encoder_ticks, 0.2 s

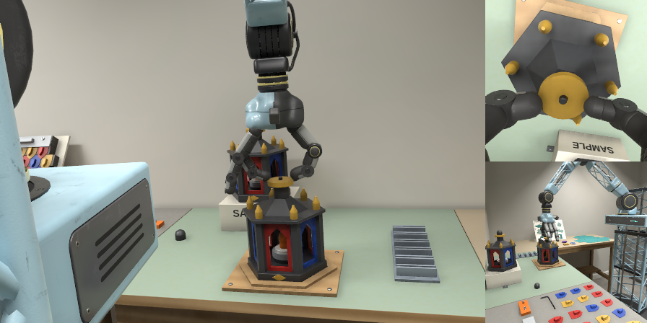R joints 34 42 22 103 -22 40 -89, 699 -198 198, 1 1 -100, 0 100 1, 39, tips 0 -35 159, 30 95 176, 0 27 160, -30 103 173. Torso joints 676. Camera -205 -253 423, 97 13 -20, 12 -99 -8
2436,2522,2302,3217,1792,2499,1031,39,0,-35,159,30,95,176,0,27,160,-30,103,173,676

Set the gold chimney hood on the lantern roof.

2434,2526,2300,3217,1790,2495,1032,24,0,-31,157,30,94,176,0,21,158,-30,102,173,676
